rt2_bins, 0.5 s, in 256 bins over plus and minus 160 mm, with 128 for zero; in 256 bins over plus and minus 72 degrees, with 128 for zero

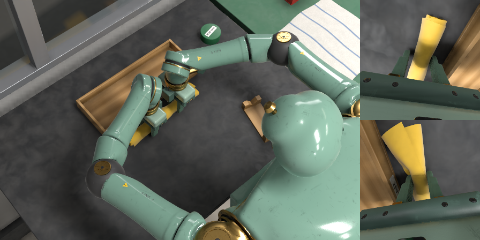R 542 -44 19, 0 0 -100, -100 -10 0, 29. L 532 70 22, 2 -2 -100, 99 10 1, 43. Base. Camera -79 510 1363, 37 -34 -87, -64 -77 3

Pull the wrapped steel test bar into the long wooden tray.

0 128 128 142 128 128 128 219 128 129 142 128 128 128 219 128 128 128
